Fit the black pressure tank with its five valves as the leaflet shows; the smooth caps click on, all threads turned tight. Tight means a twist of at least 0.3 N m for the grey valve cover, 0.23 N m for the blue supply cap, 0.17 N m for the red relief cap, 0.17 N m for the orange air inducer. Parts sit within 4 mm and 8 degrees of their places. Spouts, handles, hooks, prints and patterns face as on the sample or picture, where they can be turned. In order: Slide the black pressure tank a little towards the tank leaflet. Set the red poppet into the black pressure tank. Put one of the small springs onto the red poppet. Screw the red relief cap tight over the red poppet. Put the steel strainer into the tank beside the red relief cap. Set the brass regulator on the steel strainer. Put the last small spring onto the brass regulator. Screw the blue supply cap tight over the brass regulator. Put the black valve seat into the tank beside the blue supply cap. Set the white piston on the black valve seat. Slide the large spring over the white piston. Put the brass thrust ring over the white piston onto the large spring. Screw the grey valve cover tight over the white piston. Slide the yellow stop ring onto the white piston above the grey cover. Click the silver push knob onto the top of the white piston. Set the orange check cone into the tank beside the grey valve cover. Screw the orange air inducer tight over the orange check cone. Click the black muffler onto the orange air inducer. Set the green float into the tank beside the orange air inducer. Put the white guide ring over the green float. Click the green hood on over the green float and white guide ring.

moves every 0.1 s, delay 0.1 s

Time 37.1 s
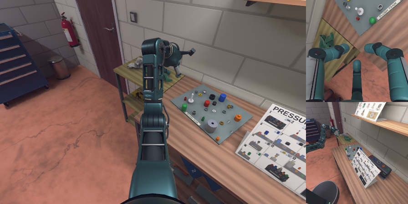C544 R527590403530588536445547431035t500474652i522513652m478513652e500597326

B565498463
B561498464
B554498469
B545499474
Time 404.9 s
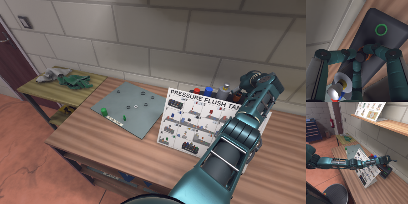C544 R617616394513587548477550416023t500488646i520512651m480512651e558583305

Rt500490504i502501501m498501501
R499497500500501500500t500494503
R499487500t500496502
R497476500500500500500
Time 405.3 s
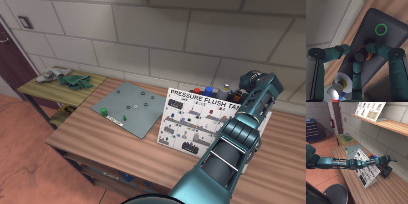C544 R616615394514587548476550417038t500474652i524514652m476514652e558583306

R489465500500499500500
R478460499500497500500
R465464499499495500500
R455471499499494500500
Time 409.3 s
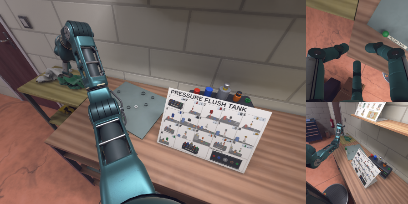C544 R408581391467592523576540448039t500473653i524514652m476514652e462578323

hold
hold
hold
hold
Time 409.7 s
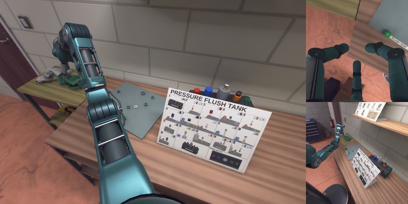C544 R408581391467591523576540448039t500473653i524514652m476514652e462579323

R501498500e500498500
R501491500e501491500
R500485500e500485500
R500483500e500483500
R500488500
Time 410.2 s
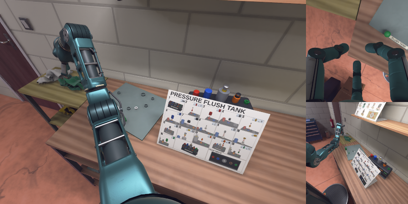C544 R408581391467591523575541448039t500473653i524514652m476514652e462579323

hold
hold
hold
hold
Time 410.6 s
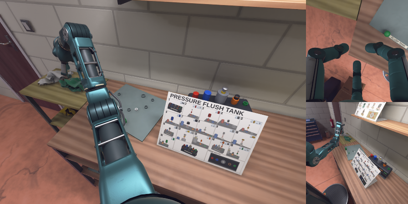C544 R408581391467591523576540448039t500473653i524514652m476514652e462578323

hold
B498500501
B488500506
B474500513
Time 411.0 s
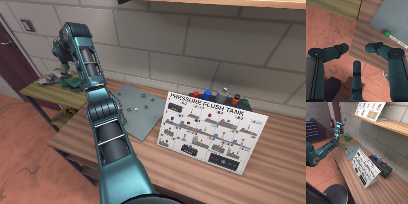C544 R408581391467591523575540448039t500473653i524514652m476514652e462578323

B459499518
B448499522
R499496493 B442499525
B441499526
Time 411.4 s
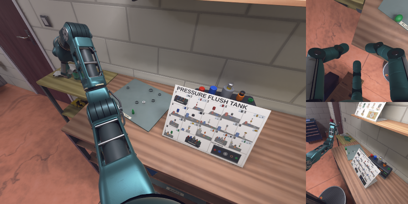C544 R408581391467591523576540449039t500473653i524514652m476514652e462578324

B446499526
B454500523
B468500516
R502502504 B483500509
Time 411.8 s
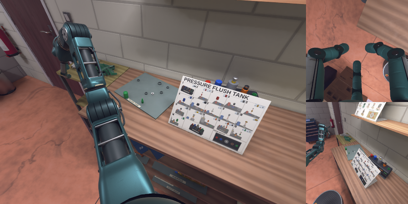C544 R408580391467591523576541449039t500473653i524514652m476514652e463578326

R502502505 B495500500
B499500487
B499500473
B497500458
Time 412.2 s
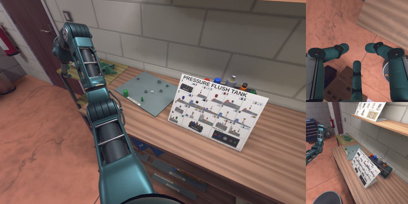C544 R408581391467592523576540448039t500473653i524514652m476514652e461578322

R502497497 B496501445
R503498498 B495501434
B494501428
R501501502 B494501425
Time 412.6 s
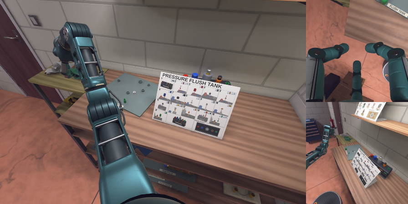C544 R409581391467591523576541449039t500473653i524514652m476514652e460578323

B494501425
B495501428
B495501435
B495501444
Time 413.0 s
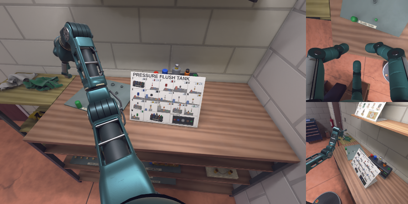C544 R409581391467591523576540448039t500473653i524514652m476514652e460578323

B496500457
B498500471
R498500499 B499500486
R497501499 B505500497
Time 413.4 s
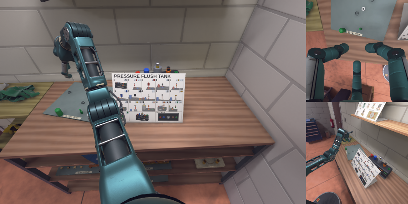C544 R409581391466591523575541448039t500473653i524514652m476514652e462578324

B517500501
B532500501
B545500500
B555500500
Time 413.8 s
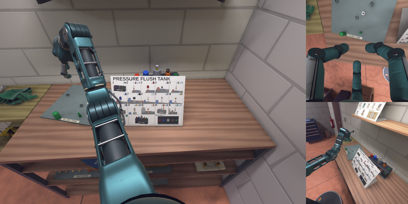C544 R408580391467591524575541449039t500473653i524514652m476514652e462579323

B560500500
R500500501 B560500500
B555500500
B548500500
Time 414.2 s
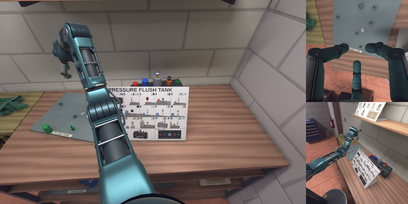C544 R408581391467592523576540448039t500473653i524514652m476514652e462578320

B536500500
B522500500
hold
hold
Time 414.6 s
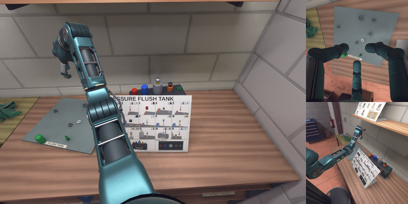C544 R408582390467592522576540448039t500473653i524514652m476514652e462578321

hold
hold
hold
hold
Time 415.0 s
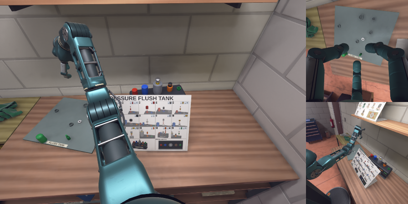C544 R408580391467591523576541449039t500473653i524514652m476514652e462578324

hold
hold
R499495496t500502500i499500500m501500500
R497494494500499500500t500504500i496498500m504498500
